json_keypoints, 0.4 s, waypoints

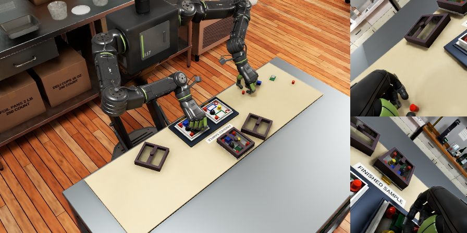R 462 -73 44, 13 -9 -99, 99 2 13, 4, tips 18 33 107, 18 58 108, 7 45 65, -10 41 58, -21 42 52. L 424 273 28, 0 0 -100, -100 -1 0, 13, tips 17 -28 106, 17 -67 108, 6 -44 74, -10 -41 66, -22 -39 59. Base. Camera 1146 -780 1122, -53 45 -72, 65 76 0
{"right": {"points": [446.6, -62.4, 162.0, 450.7, -73.6, 42.0, 474.2, -73.2, 45.1], "thumb": [17.8, 32.9, 106.5], "index": [18.4, 58.5, 108.1], "middle": [6.6, 44.7, 64.9], "ring": [-9.8, 41.4, 57.6], "little": [-21.5, 41.5, 52.1]}, "left": {"points": [424.3, 272.9, 148.3, 407.8, 272.7, 28.3, 440.4, 273.0, 28.3], "thumb": [17.3, -27.6, 106.4], "index": [17.2, -66.7, 108.1], "middle": [5.8, -43.7, 73.8], "ring": [-9.9, -40.7, 65.6], "little": [-21.7, -39.0, 59.3]}, "base": [0.0, 0.0, 0.000]}

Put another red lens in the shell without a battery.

{"right": {"points": [446.9, -65.0, 160.9, 452.7, -76.2, 41.1, 472.6, -75.8, 43.7], "thumb": [17.5, 35.1, 104.2], "index": [19.2, 53.6, 105.8], "middle": [6.6, 44.0, 65.5], "ring": [-9.9, 41.2, 57.8], "little": [-21.1, 40.9, 52.6]}, "left": {"points": [424.4, 271.0, 147.7, 408.2, 270.9, 27.7, 440.4, 271.2, 27.7], "thumb": [17.3, -27.7, 106.4], "index": [17.0, -66.4, 107.9], "middle": [5.8, -43.7, 73.6], "ring": [-10.0, -40.8, 65.5], "little": [-21.2, -39.5, 59.0]}, "base": [0.1, 0.0, 0.000]}
